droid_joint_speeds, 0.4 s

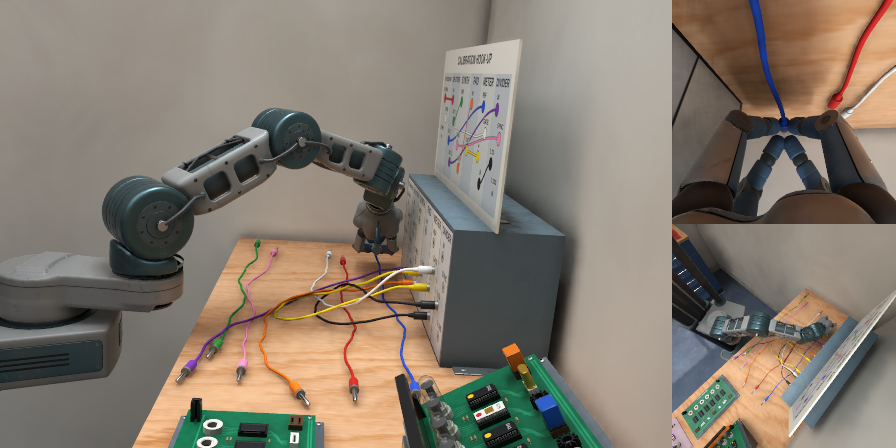R joints 25 -36 56 60 -39 26 -68, 768 238 60, 31 63 -71, -41 76 50, 11, tips 0 -19 156, 19 0 156, 0 11 153, -11 0 153. Torso joints 552. Base. Camera 87 -1054 447, 40 89 -23, 92 -39 6

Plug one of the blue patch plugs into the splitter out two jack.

[0.33, -0.73, -0.65, 0.84, 0.89, -0.39, 0.43, 1.00, 0.000, 0.007, -0.005, -0.013, 0.000, -0.007, 0.000, -0.012, -0.007, 0.012, 0.000, -0.008, -0.003, 0.000, 0.000, 0.000]
